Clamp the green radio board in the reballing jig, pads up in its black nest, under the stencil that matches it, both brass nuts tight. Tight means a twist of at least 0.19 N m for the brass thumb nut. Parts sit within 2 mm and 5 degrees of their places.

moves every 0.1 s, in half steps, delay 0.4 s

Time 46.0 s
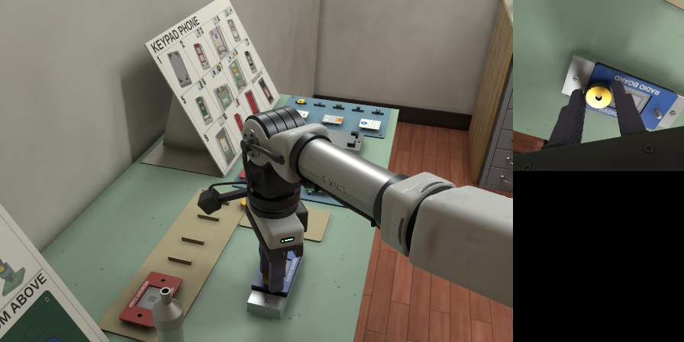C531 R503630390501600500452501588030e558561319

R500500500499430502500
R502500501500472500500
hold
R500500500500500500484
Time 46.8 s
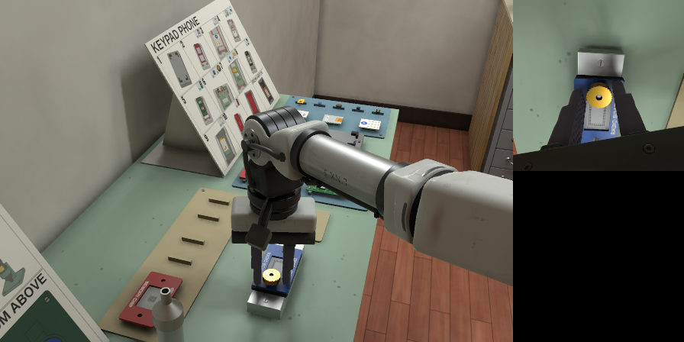C531 R503630390501600500400501502030e558557320

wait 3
R500500500500546500500
R500500500501592498500
R500500500501616498500
R500500500500618500500
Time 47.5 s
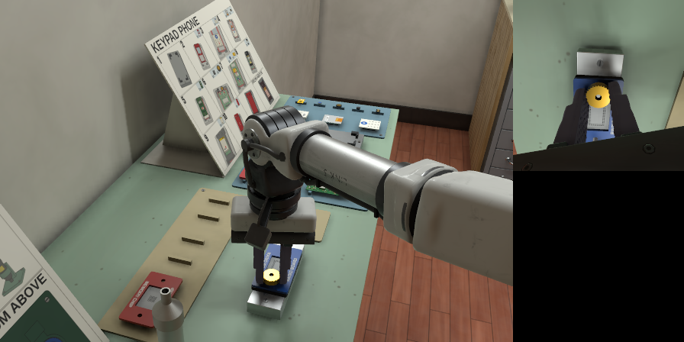C531 R503630390500600500400500502023e558557320

R500500500500618500500
R500500500500616500500e499520496
R500500500500616500500
R500500500501618498500
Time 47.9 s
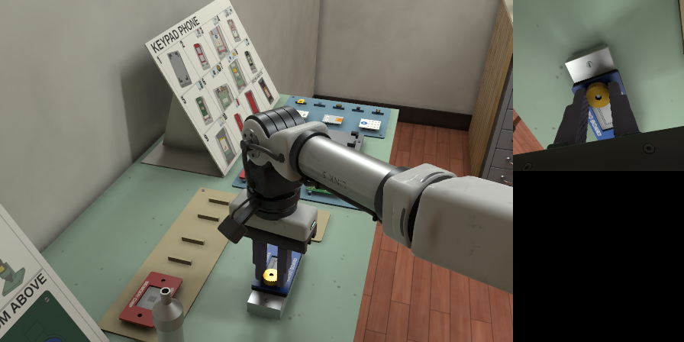C531 R503630390501600500420501560022e558560319

R500500500501618498500
R500500500500616500500
R500500500500616500500
R500500500500618500500
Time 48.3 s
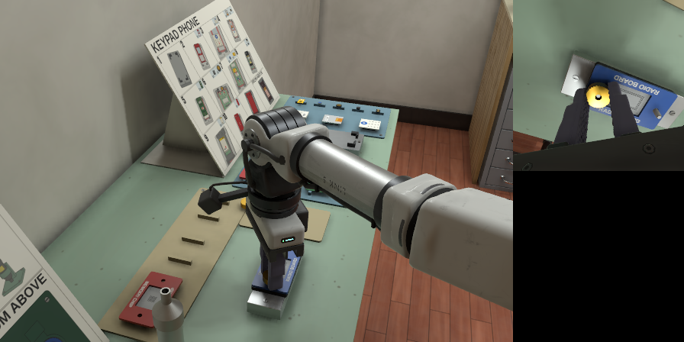C531 R503630390500600500491500600022e558563319

R500500500501618498500e498518499
R500500500501618498500
R500500500501616498500
R500500500501616498500
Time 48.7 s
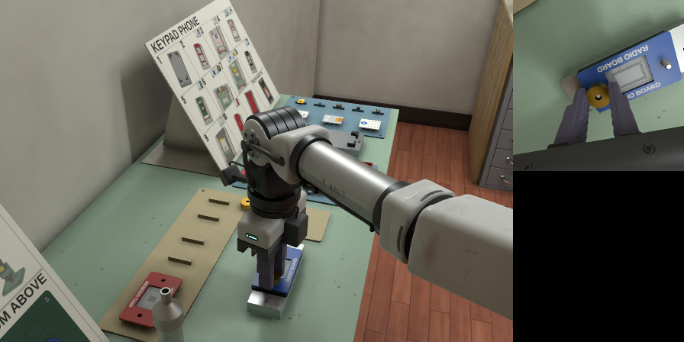C531 R503630390500600500575500566022e558565318

R500500500501618498500
R500500500501618498500
R500500500498616499500
R500500500498616499500
